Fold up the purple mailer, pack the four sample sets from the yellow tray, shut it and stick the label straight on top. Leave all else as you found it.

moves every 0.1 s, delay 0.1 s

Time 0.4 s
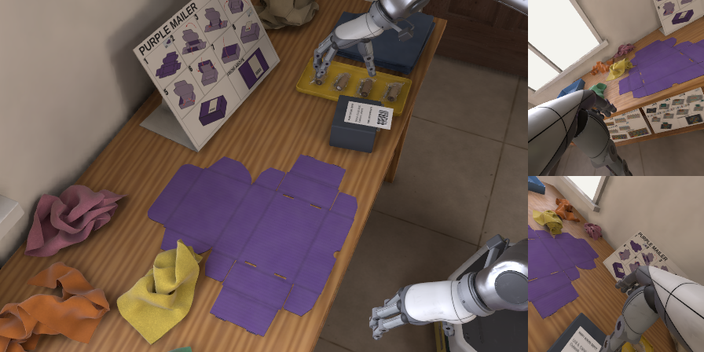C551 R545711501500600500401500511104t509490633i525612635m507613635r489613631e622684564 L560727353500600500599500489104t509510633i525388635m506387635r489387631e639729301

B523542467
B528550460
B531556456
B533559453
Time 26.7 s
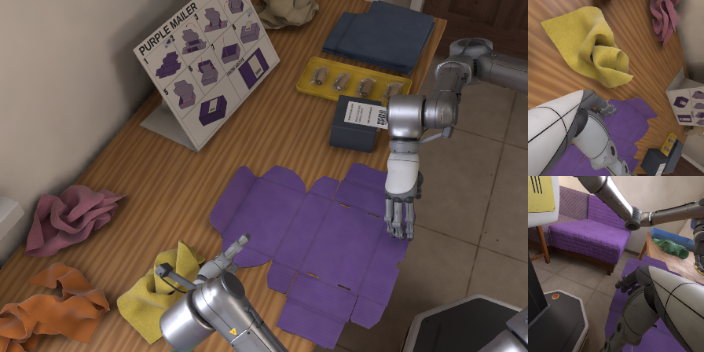C551 R581756432531594485457500410104t509490633i525613635m506613635r488613631e629727529 L481735396552503585533407483104t509510633i525391636m506388635r489387632e539732304

hold
R502504500 L503505500
R503509500 L505511499500499500500
R503512500 L505515498
R502512500500499500500 L505514498
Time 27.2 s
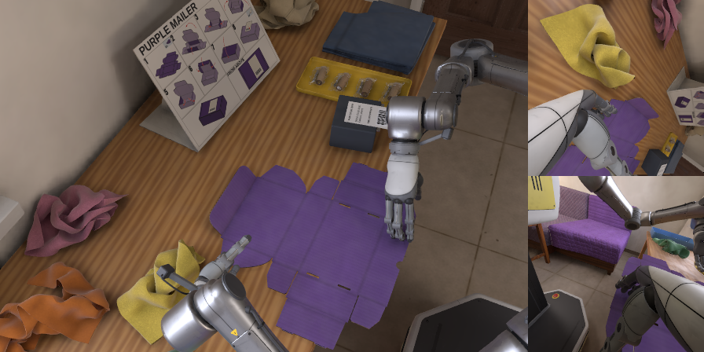C551 R581758432531594485457500410104t509490633i525613635m506613635r488613631e630728529 L482737396552503586533407484104t509510633i525391636m506388635r489387632e540733303

R503513500r501500500 L505514498500499501500
R503512500 L505513500
R502507500 L507508508
R501502500 L510502517
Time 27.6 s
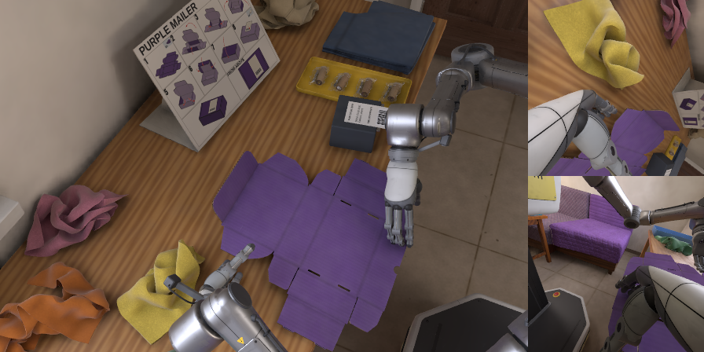C551 R582764432531594485458500409104t509490633i525613635m506613635r489613631e632731528 L483744396551504586534407484104t509510633i525391636m506388635r489387632e543737302

L511499522
Rr499500500 L511499522
L511499522
L511499522
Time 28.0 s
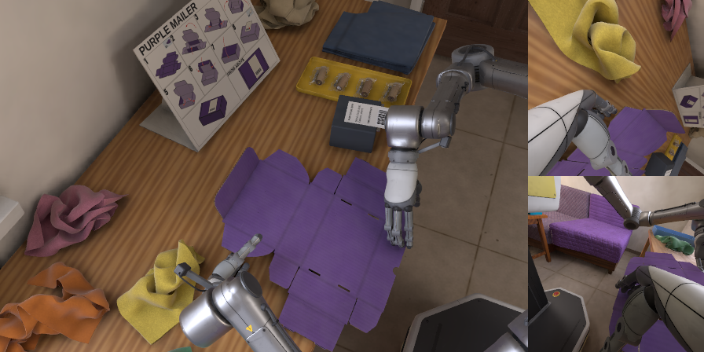C551 R582764432531594485458500409104t509490633i525613635m506613635r489613631e632731528 L487744403551504586534407484104t509510633i525391636m506388635r489387632e543739304

L511499522
R501499500 L510498520
R502492500 L507499513
R502485500
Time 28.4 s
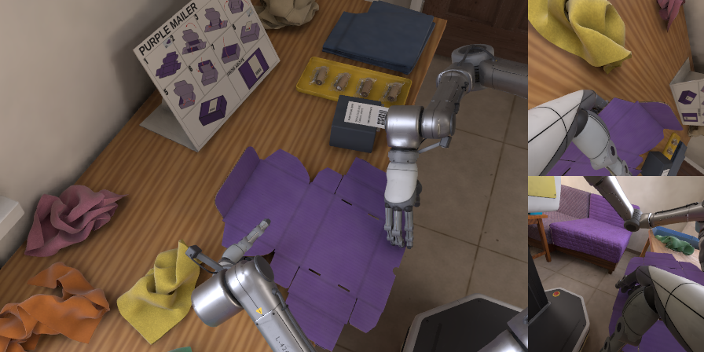C551 R582764432531594485458500409104t509490633i525613635m506613635r489613631e632731528 L491744412551504586534407484104t509510633i525391636m506388635r489387632e542741308

R502480499
R500480498500500501500
R490484494501500504500
R477488489503500508500
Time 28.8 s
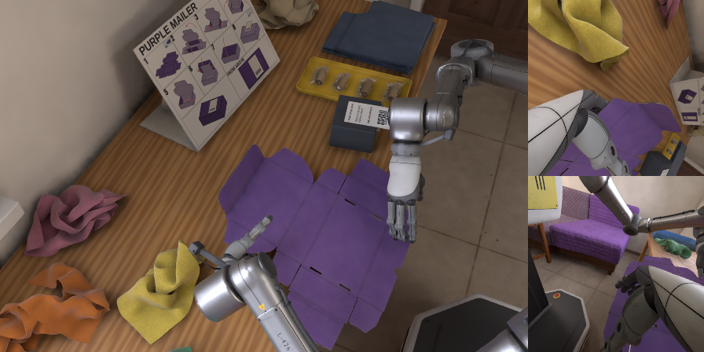C551 R582757431530594486458500409104t509490633i525613635m506613635r488613631e630727529 L492744413551504586534407484104t509510633i525391636m506388635r489387632e542741309

R464493483505500513500
R456495479506500517500
R452496477507500518500
R453497479507501518500
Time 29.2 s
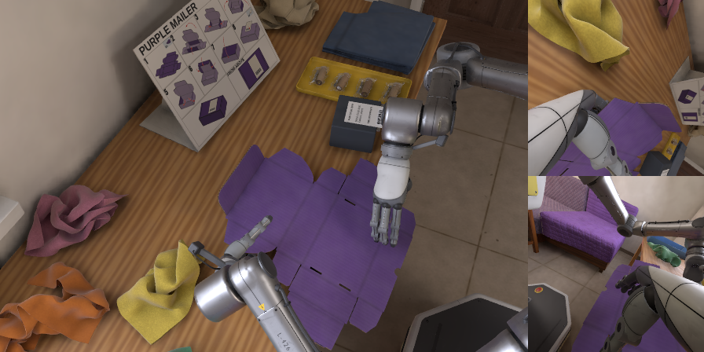C551 R568754426515598492458499409104t509490633i525613635m506613635r488613631e618727523 L492744413551504586534407484104t509510633i525391636m506388635r489387632e542741309

R461501491506501519500
R471506503506500520500
R479509510505500519500
R483510510505500516500
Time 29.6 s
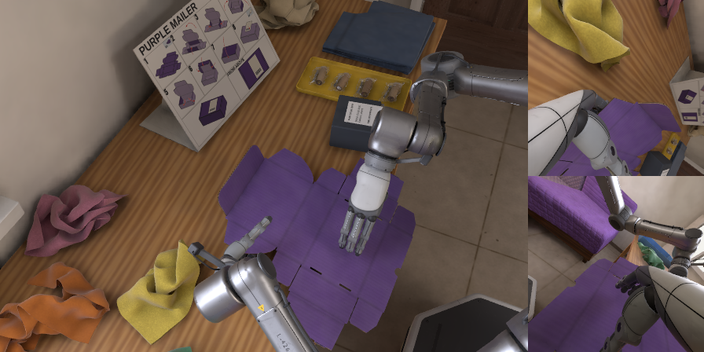C551 R550755422491600501458497409104t509490633i525613635m506613635r488613631e610728516 L492744413551503586534407484104t509510633i525391636m506388635r489387632e542741309

R490513506503500510500
R496515503
R501517501
R502516501 L502497500
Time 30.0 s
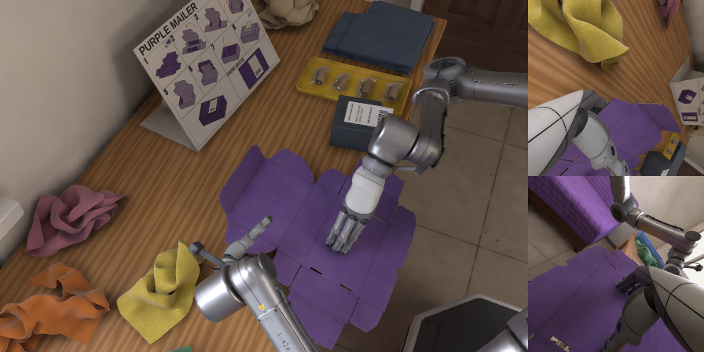C551 R545760425476597506458495409104t509489633i525613635m506613635r488613631e613732516 L492744413551504586534407484104t509510633i524391636m506388635r489387632e542741309

R502514501 L507488498501500502500i501496499
Rt500502501 L512478496501500504500
Rt500503501 L517473493502500507500i501497499
R502511502t500503501i502500500 L520471492504500510500
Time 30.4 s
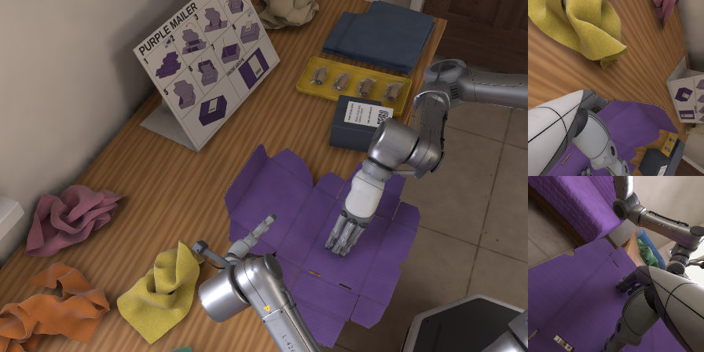C551 R544761424475597507459496409104t508488632i524612635m506613635r488613631e613733515 L494740412550504586536408483104t509510633i525386634m506388635r489387632e543741306

Rt500503501 L523473490505500511500i500501500
Rt500504501 L524476490505501511500r500501500
L526480490505501510500i499502501
Ri503500500 L527484490505501511500r500504501
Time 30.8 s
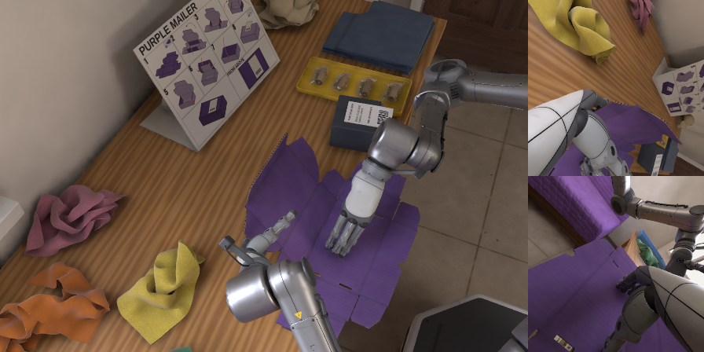C551 R544761424475597507459496409104t508488632i524613635m506613635r488613631e613733515 L503730408549506587549416478104t509510633i525386634m506387635r489384631e548741298

Rt501505502 L527487489505500511500r500506501
Ri503499500 L526491489505500510500r500507501
Rt501506502 L525494490505501508500r500507501
L525497490504501508500r500507502
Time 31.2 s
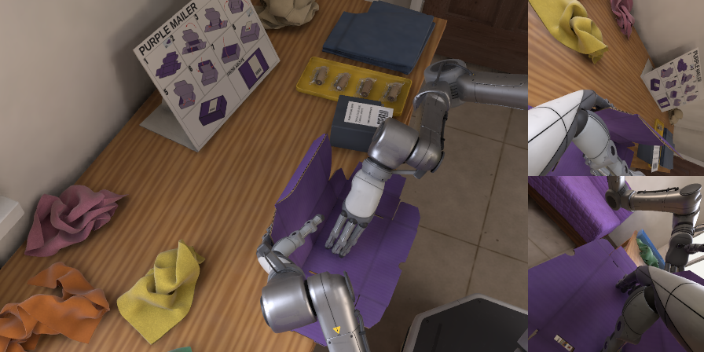C551 R544761424475597507459496409104t509488633i524613634m506613635r488613631e613733515 L513725403548508587562426473104t509510633i524387635m506387635r489384630e556744290

Ri503498501 L525499491504501507500e522512489
Rt501506502 L524499491504501507500e522513490
L523499492504501507500r499506502
Rt501507502 L522500492503500507500
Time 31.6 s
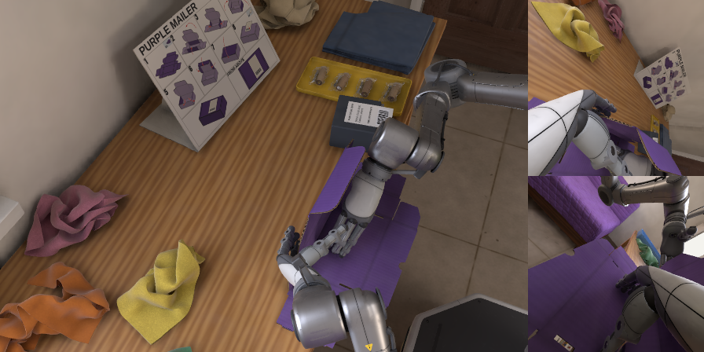C551 R544761424475597507459496409104t509489633i525613634m506613635r488613631e613733515 L523724399548508588569435468104t509510633i524388635m506387635r489386631e565748284

Ri503497500 L514500495502500504500
Ri503496501
Ri503495501 L501499501
Rt501508502i502493502 Lr500504501
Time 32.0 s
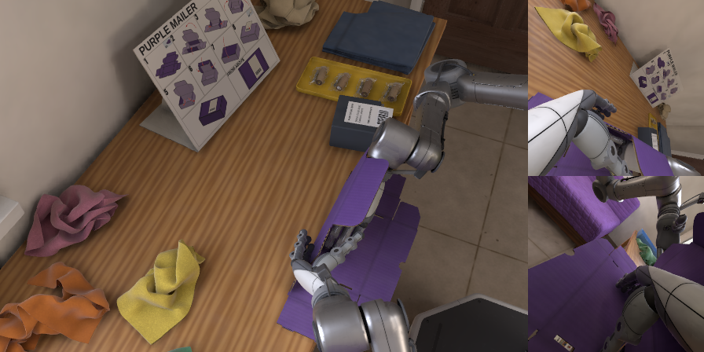C551 R544761424475597507459496409104t509488633i525614634m506613635r488613631e613733515 L528724396547509588574441466104t509510633i524388635m506387635r489388632e571751281

Ri502491503 L498499502
Ri502489503 L483500508498500496500r500503500
Rt501509503i502488503 L467502515496500491500
Rt501510503i502486503 L457504518495500489500r500497499
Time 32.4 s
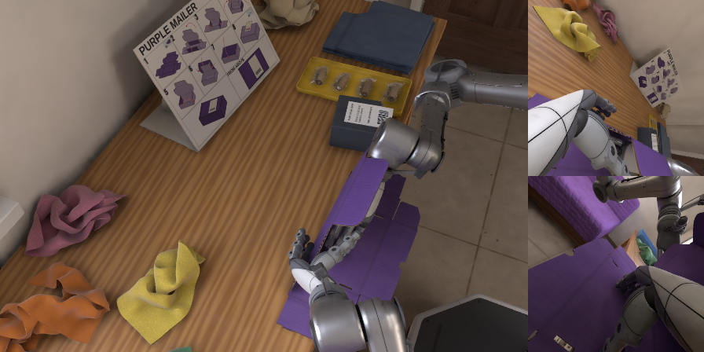C551 R544761424475597507459496409104t508488632i525613634m506613635r488613631e613734515 L526724397547508588572440467104t509510633i524388635m506387635r489391632e568750282

Ri501485504 L456508518495500488500r499497500
L458514516494500488500r499497500e469491528
Rt502511503 L460520512493499487500
Rt502512503 L463524503493499488500
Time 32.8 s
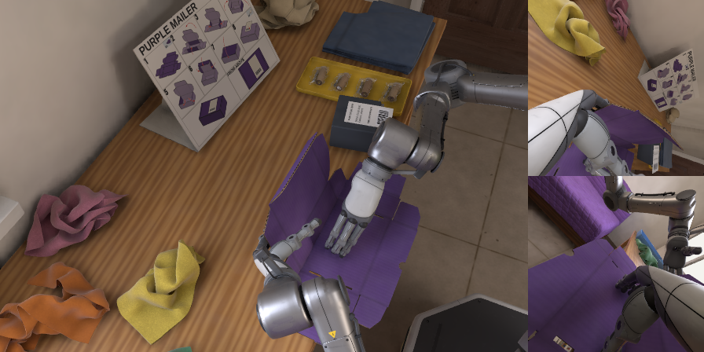C551 R544761424475597506459495409104t508488632i525612635m506613635r488613631e613734515 L508728404550506587561427470104t509510633i524388635m506387635r488387632e554745293

L465525491494499489500
Rt502513504 L471518477496499493500
L476509465
Rt502514504 L480502458
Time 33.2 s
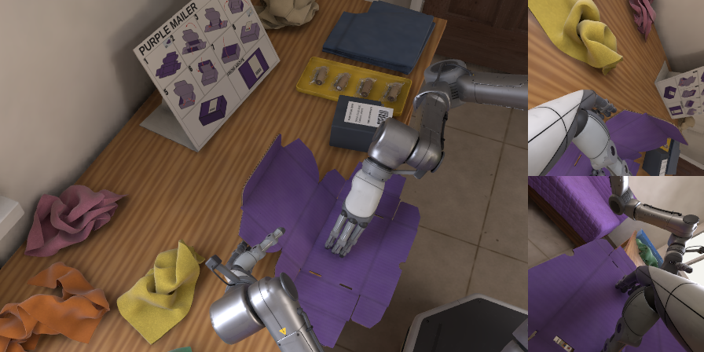C551 R544761424475597506459495409104t508487632i525611635m506613635r488613631e613734515 L494737401550505586549416476104t509510633i524388635m506387635r488387632e548741297

R503508502499500498500 L482500458500500502500
R503492502498500495500t502514504 L493498469501505511500
R503473502497501492500t501509503i501491503m500498500r500498500 L504495481502510521500
R503464504495505493500t500502500i500499499m500495500r500494500 L512493488502512527500
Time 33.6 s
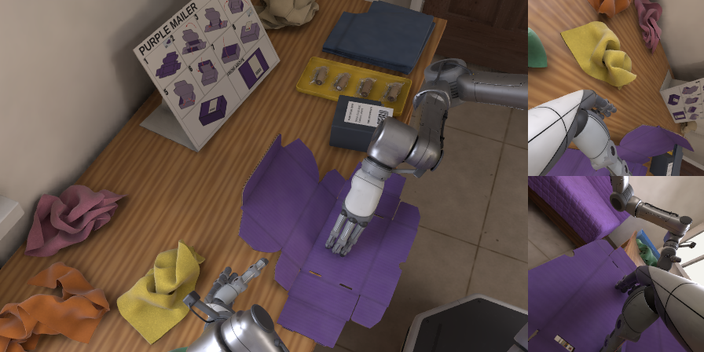C551 R545761424476597506459495409104t509490633i525610636m506613635r488613631e612732516 L487738387550506586551417476104t509510633i524388635m506387635r488387632e550738291

R504465507494511496500t500500499i499501498m500492500r500492500 L514492489503512528500
R504471513494515499500t501503499i499499498m500490500r500490500 L514493489503512527500
R503474516493518501500t501507499m500490500r500490500 L513494489503512527500
R503479517493519501500t501507499i500496499m500490500r500490500 L512494490503513527500
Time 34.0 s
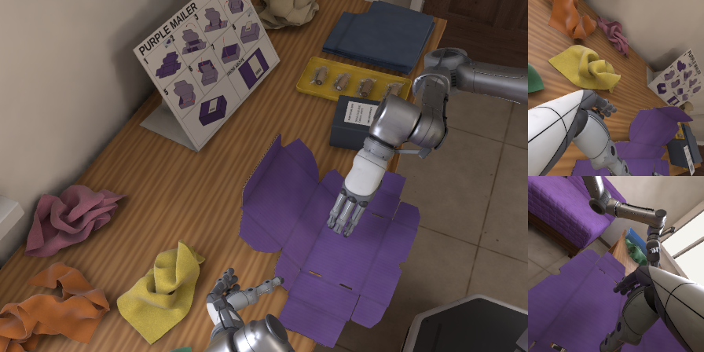C551 R546747427484599500447492416086t510500635i525600637m506604635r488604631e612726519 L492736380559525577574445461104t509510633i524388635m506387635r488387632e554740287

R503483517494519501500t501508499i500493499m500490500r500490500 L512495492503513527500
R503485516494518502500t501504500i500491500m500495500r500495500 L511495494503513526500
R503485516494519502500t501504500i500497500m500495500r500495500 L511494496503513526500
R504485516494519502500t501504500i500496500 L511493498502514525500
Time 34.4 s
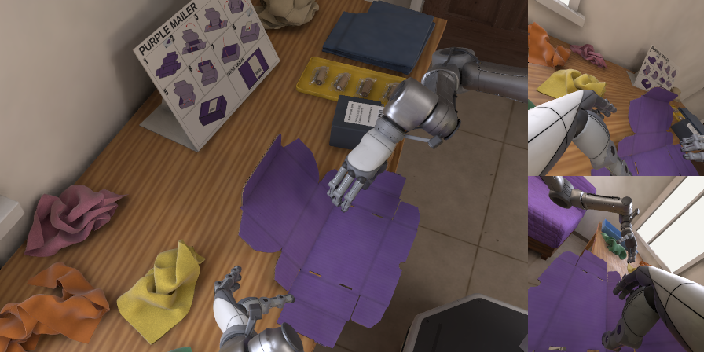C551 R547739434482598495427483434067t512509634i525593636m506592635r488592631e617728521 L496735376558545568581477446104t509510633i524388635m506387635r488387632e558742285

R503484516494519502500t500509500i500496500r500498500 L510494500501516524500
R503485516494519502500t502526497i499485499m500492499 L509495502499519522500
R503486515494517502500t500499500i500499500m500499500 L509494503498521520500
R503491510497511501500m500502500 L509493505496523519500
